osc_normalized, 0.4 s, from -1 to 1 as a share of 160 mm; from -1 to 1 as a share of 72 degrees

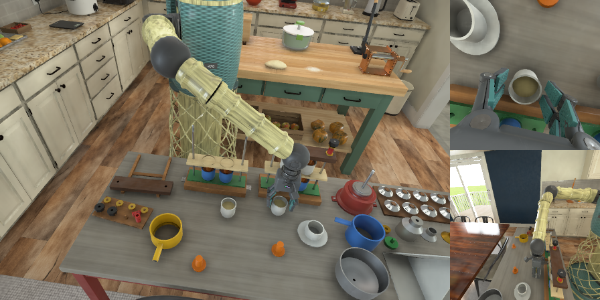R 794 182 896, 0 0 -100, -37 -93 0, 72. Camera 1343 -193 1674, -73 19 -66, 19 98 7

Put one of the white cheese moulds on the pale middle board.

[-0.001, 0.002, -0.051, 0.000, 0.000, 0.000, -0.28]
